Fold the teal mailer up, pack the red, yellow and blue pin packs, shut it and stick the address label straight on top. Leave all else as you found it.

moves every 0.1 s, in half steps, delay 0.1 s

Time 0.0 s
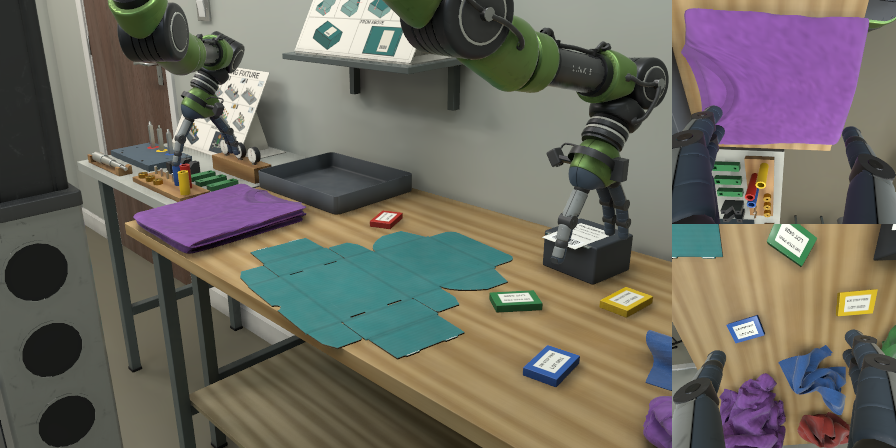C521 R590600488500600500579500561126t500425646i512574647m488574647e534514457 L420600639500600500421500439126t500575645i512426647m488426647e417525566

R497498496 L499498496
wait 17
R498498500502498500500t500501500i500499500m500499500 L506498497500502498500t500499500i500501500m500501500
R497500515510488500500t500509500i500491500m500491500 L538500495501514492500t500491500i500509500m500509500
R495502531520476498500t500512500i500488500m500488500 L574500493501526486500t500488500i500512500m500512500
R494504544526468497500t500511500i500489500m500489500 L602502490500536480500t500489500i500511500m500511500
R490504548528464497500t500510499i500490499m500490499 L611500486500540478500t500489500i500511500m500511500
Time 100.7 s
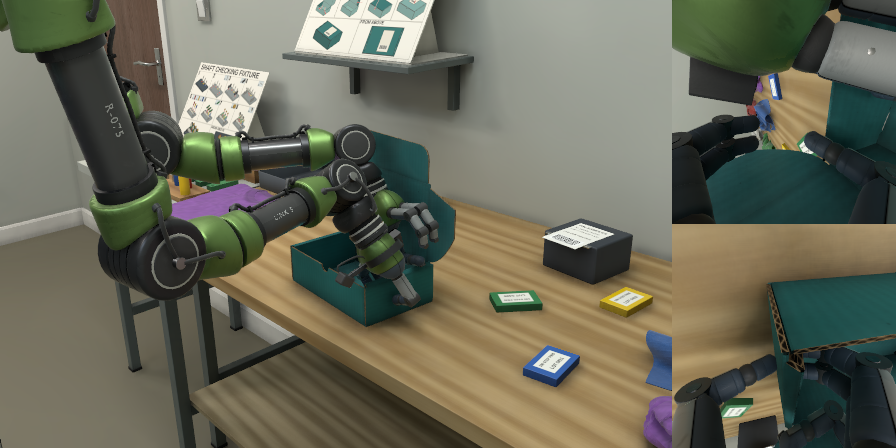C521 R519637516520591536437484576013t500486627i512517631m488515630e440581445 L534616517558547434485586548043t500528628i512468631m488468631e419568532

Rt500512493i500488493m500490495 Lt500520505
Rt500515490i500486493m500488494 Lt500521505
Ri500489495 Lt500522504
Rt500513492i500489495m500490495 Lt500522504
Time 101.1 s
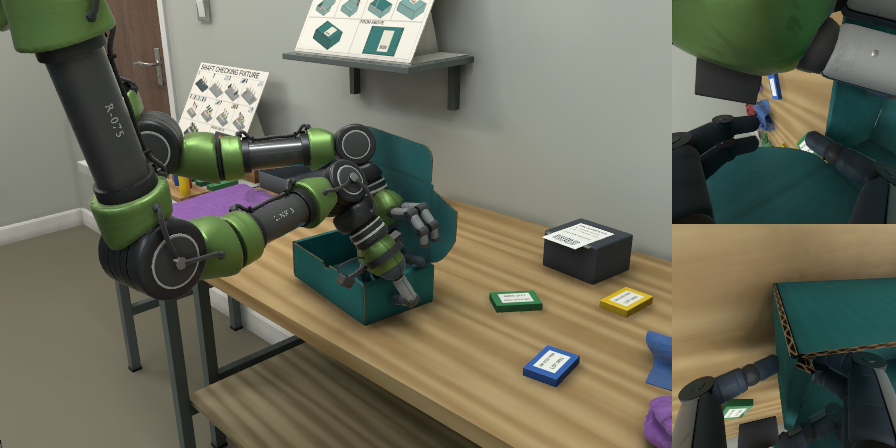C521 R519637516520591536437484576004t500490626i512511629m488510628e440581445 L534616517558547434485586548045t500530629i512468631m488468631e419568532

Lt500522504
Lt500522504
Rt500512493i500489495m500490495 Lt500523504
hold
hold
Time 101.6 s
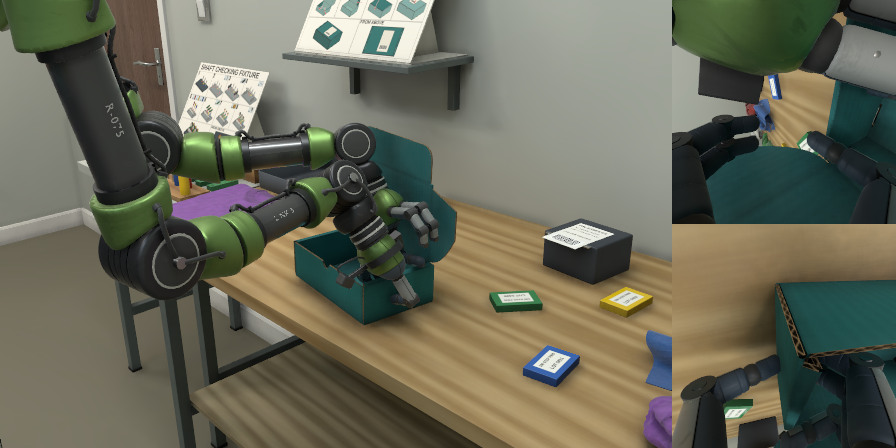C521 R519637516520591536437484576003t500490626i512511630m488510629e440581445 L534616517558548434485586548047t500532629i512468631m488468631e419568532

R500498500t500513491i500488493m500489494 L498522498t500523503
L498524498t500523503
L498526498t500524503
Rt500510494i500491496m500492496 L498528498
Rt500504498i500497499m500497499
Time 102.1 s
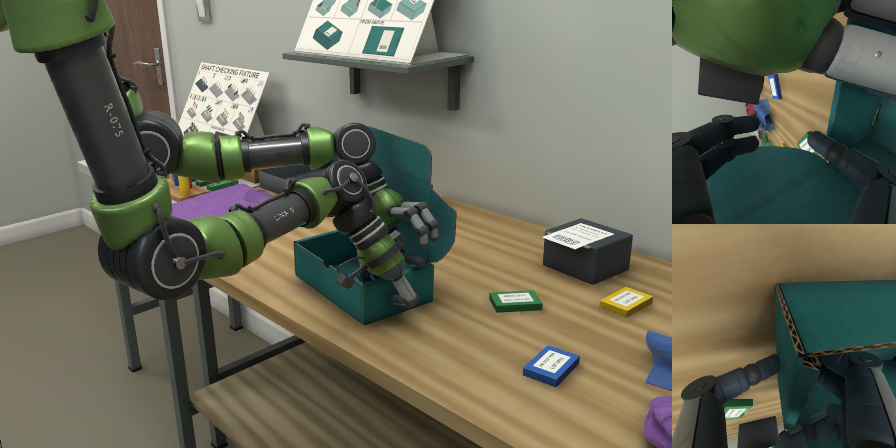C521 R519637516520591536437484576003t500490626i512511630m488510630e440581445 L534616517558548434484586549047t500532629i512468631m488468631e419568532

R500500500t500499500i500501500m500501500
R500500500t500498499i500502499m500502499 Lt500525504
Rt500498500i500502499m500502499
Lt500525503
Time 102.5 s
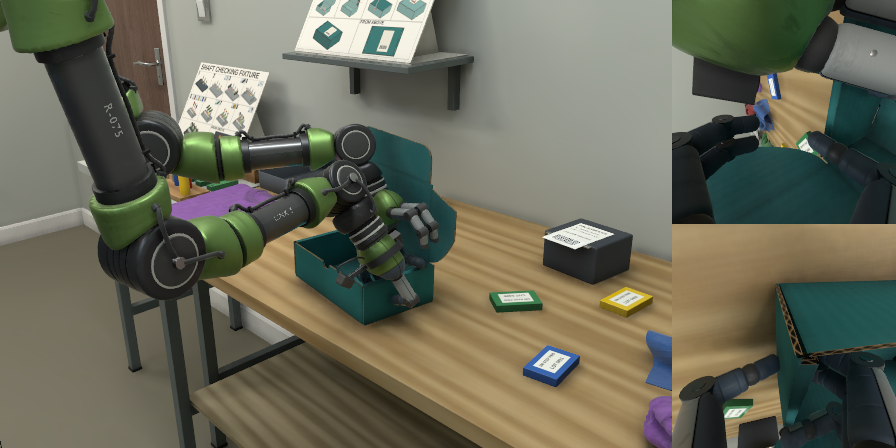C521 R519637516520591536437484576008t500488627i512513631m488512630e440581445 L534617517558548434484586549047t500532629i512468631m488468631e420568532

Rt500497500i500503500m500503500 Lt500525503
Lt500525503
hold
Rt500498501i500502500m500502500
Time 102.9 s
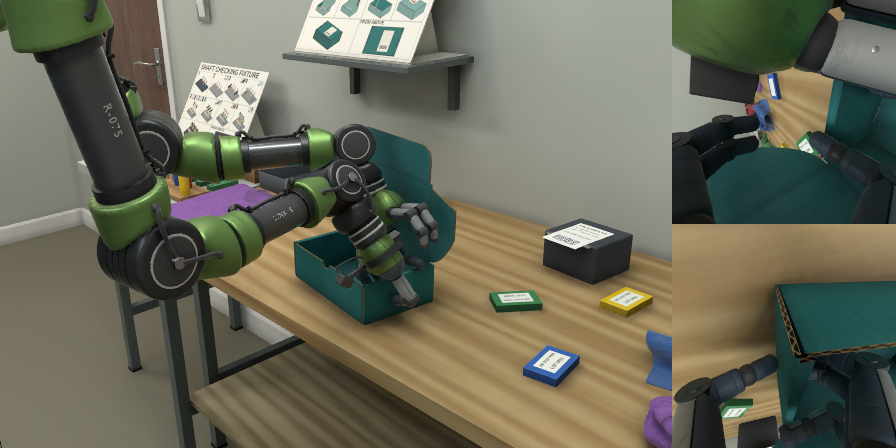C521 R519637516520591536437484576013t500485627i512516631m488515630e440581445 L534616517558548434484586549049t500534629i512468631m488468631e420568532

Rt500498502m500502501
Rt500498502
hold
Rt500499501m500501500
hold
Lt500523504
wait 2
Lt500523503
R504504501
Lt500522503
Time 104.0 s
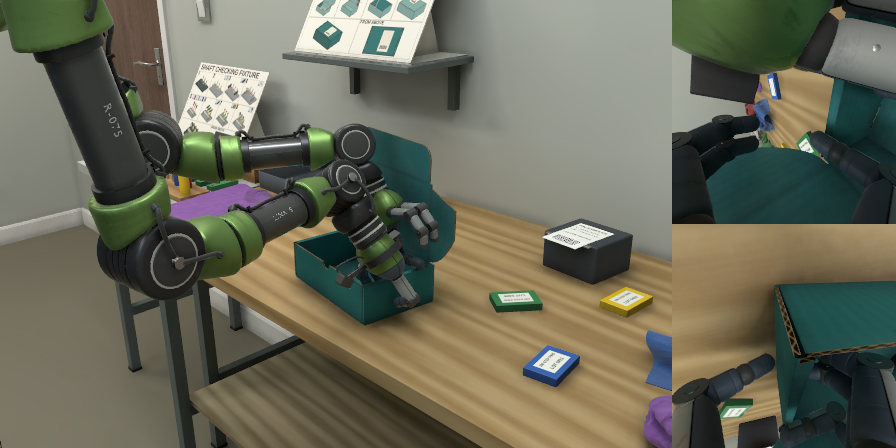C521 R519637516520591536437484576018t500482629i512517631m488517631e440581445 L534616517558548434484586549049t500534630i512468631m488468631e420568532

hold
hold
L496500501
L493478505
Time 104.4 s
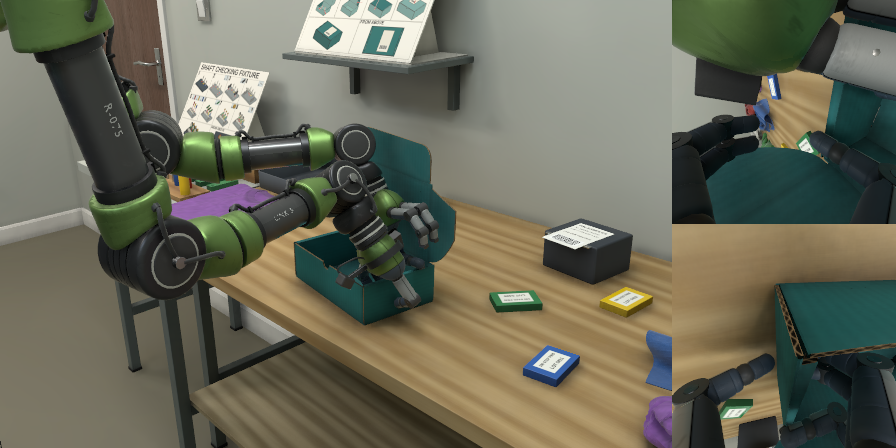C521 R519637516520591536437484576018t500482629i512517631m488517631e440581445 L534616517558548434484586549049t500534630i512468631m488468631e420568532

L485462517t500520503
L477458529t500513501
L478464524t500507499
L484478513t500492497
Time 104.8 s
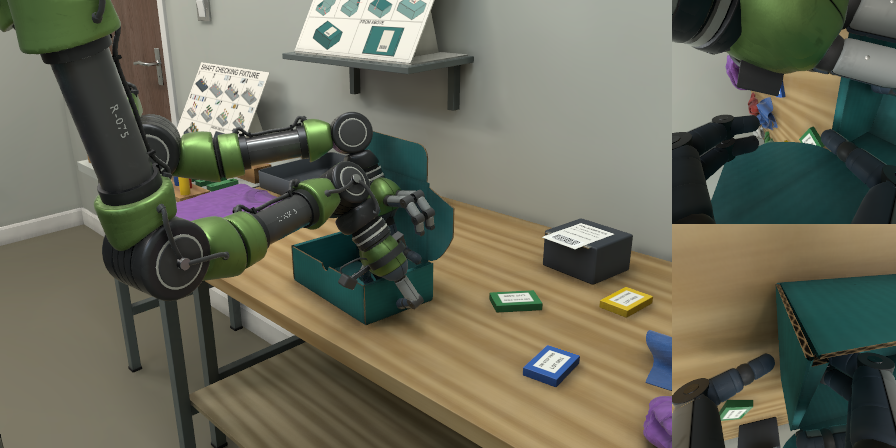C521 R520638517520591536437484576018t500482629i512518631m488517631e440581445 L531610521558547433485587547062t500547635i512468631m488468631e416570533

Lt500488496
Lt500489496
Lt500493498
Lt500496499
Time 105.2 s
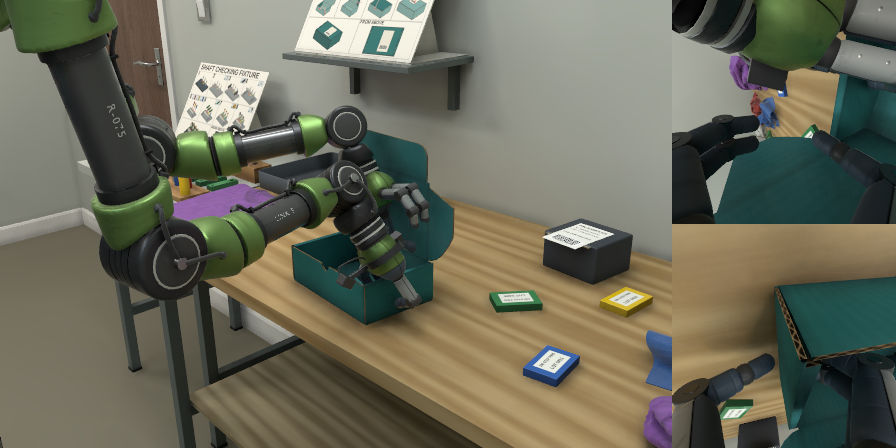C521 R519637516520591536437484576018t500482629i512518631m488517631e440581445 L531609521558546433485587547050t500535630i512468631m488468631e416570534

R500480498500500502500t500499500m500501500 L488494512
R499446496503498504500 L467484534
R501418496508496513500 L451478553
R501410496516492523500 L442478563
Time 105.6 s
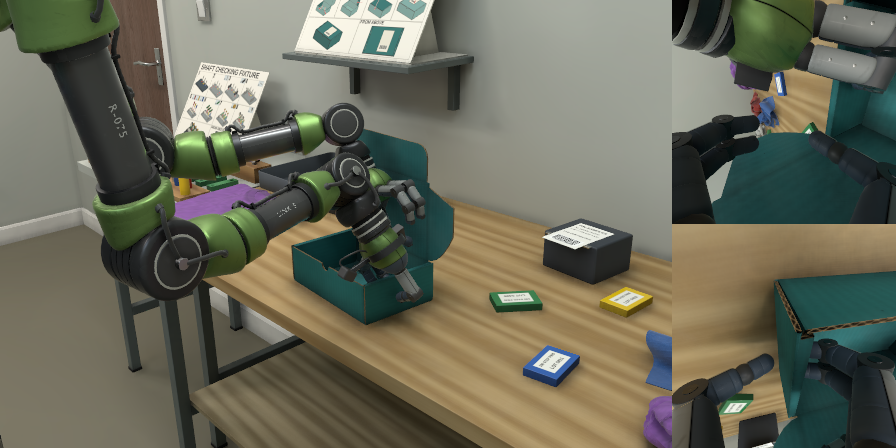C521 R520632516518591537437482576019t500481629i512518631m488518631e440581445 L528608524558546433485587547048t500533630i512468631m488468631e414571534

R490408492517492527500t500499500i500501500 L429480557508504497500
R469408485 L404486545519508493500
R457404473506498509500t500498500i500503500m500502500 L386492543530514488500t500501501i500499501m500499501
R454402459503500504500t500498500i500502500 L379500550536518487500
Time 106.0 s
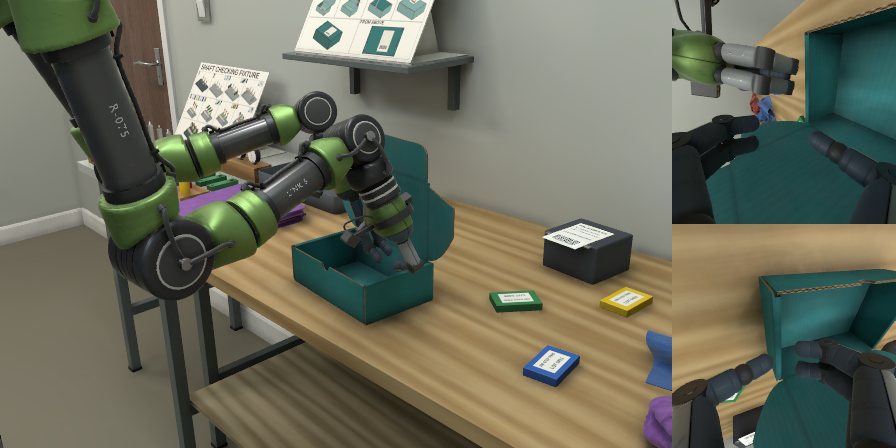C521 R517617515505589545438468571020t500481629i512518631m488518631e442581445 L515605534557549434489584553048t500533630i512468631m488468631e405575536

R480412443502502502500t500496500i500504500m500504500 L386510569538520487500t500502503i500497503m500498503
R516434430500504502500 L400520587539522491500t500502502
R554464427498504502500t500493500i500507500m500507500 L418530600538522495500t500503504i500497504m500497504
R581490429496504503500 L434534609538524497500
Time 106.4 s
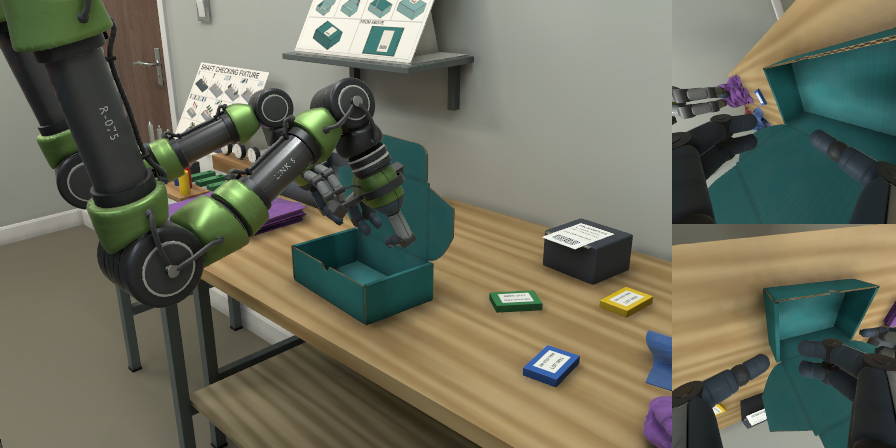C521 R516602503505589546439466572030t500476630i512523631m488523631e441581442 L494608549553561441503568573054t500536633i512465635m488465634e388581533

R594510437t500493500i500507500m500507500 L447540615538524499500t500504505i500496505m500496505
R599520440494504501500t500494500i500506500m500507500 L459540621539526501500t500503504m500497504
R598526446t500493502i500507502m500507502 L471540621539526503500t500505507i500496507m500496507
R601530450494504499500t500491508i500508507m500507507 L483540623539528503500i500497505m500497505
